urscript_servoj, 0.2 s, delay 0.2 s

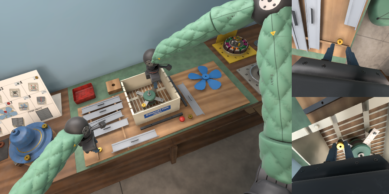R joints -34 147 11 105 -46 51 149, 749 -408 80, 0 0 -100, -81 59 0, 23. L joints 108 34 -105 106 -77 80 -50, 739 59 83, 0 0 -100, -87 49 0, 37. Torso joints 461. Base. Camera 289 65 879, 45 -38 -81, -75 -65 -11
servoj([-0.5877, 2.5572, 0.1854, 1.8372, -0.7959, 0.8821, 2.5935]) # right
rq_move(202) # right
servoj([1.8879, 0.5866, -1.8409, 1.8522, -1.3506, 1.4040, -0.8660]) # left
rq_move(169) # left
set_torso([0.461])
set_base([0.000, 0.000, 0.0000])

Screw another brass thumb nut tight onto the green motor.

servoj([-0.5873, 2.5566, 0.1848, 1.8372, -0.7958, 0.8810, 2.5940]) # right
rq_move(168) # right
set_base([0.000, 0.000, -0.0005])
